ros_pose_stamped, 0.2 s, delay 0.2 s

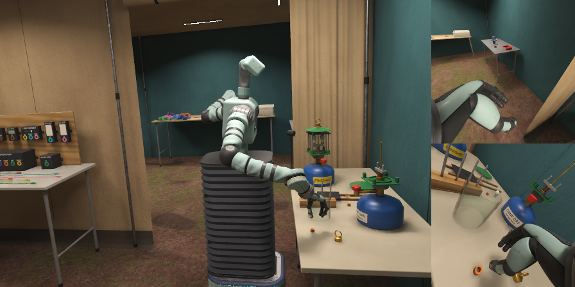R 365 -522 74, -2 9 -100, 91 40 2, 29, tips 13 19 105, 17 60 106, 3 60 105. L -4 620 388, 65 -19 -74, -8 -98 19, 30, tips 13 -18 104, 18 -61 105, 3 -60 105. Base. Camera 244 -1858 638, -20 96 -18, 98 19 -7
right_pose: {position: {x: 0.3645, y: -0.5215, z: 0.0738}, orientation: {x: -0.545, y: -0.838, z: -0.031, w: 0.030}}
right_gripper: {position: 0.0286}
right_thumb: {thumb_x: 0.0127, thumb_y: 0.0188, thumb_z: 0.1047}
right_index: {index_x: 0.0173, index_y: 0.0598, index_z: 0.1057}
right_middle: {middle_x: 0.0029, middle_y: 0.0602, middle_z: 0.1049}
left_pose: {position: {x: -0.0039, y: 0.6205, z: 0.3881}, orientation: {x: 0.932, y: -0.002, z: 0.347, w: 0.102}}
left_gripper: {position: 0.0301}
left_thumb: {thumb_x: 0.0128, thumb_y: -0.0179, thumb_z: 0.1043}
left_index: {index_x: 0.0178, index_y: -0.0607, index_z: 0.1052}
left_middle: {middle_x: 0.0034, middle_y: -0.0605, middle_z: 0.1054}
base: {forward: 0.0000, left: 0.0000, turn_left: 0.000}

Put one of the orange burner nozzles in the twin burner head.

right_pose: {position: {x: 0.3463, y: -0.5248, z: 0.0428}, orientation: {x: -0.548, y: -0.836, z: -0.020, w: 0.027}}
right_gripper: {position: 0.0285}
right_thumb: {thumb_x: 0.0120, thumb_y: 0.0187, thumb_z: 0.1047}
right_index: {index_x: 0.0174, index_y: 0.0597, index_z: 0.1058}
right_middle: {middle_x: 0.0030, middle_y: 0.0609, middle_z: 0.1050}
left_pose: {position: {x: -0.0037, y: 0.6205, z: 0.3880}, orientation: {x: 0.932, y: -0.002, z: 0.346, w: 0.103}}
left_gripper: {position: 0.0302}
left_thumb: {thumb_x: 0.0129, thumb_y: -0.0177, thumb_z: 0.1043}
left_index: {index_x: 0.0177, index_y: -0.0602, index_z: 0.1052}
left_middle: {middle_x: 0.0035, middle_y: -0.0610, middle_z: 0.1054}
base: {forward: 0.0000, left: 0.0000, turn_left: -0.001}
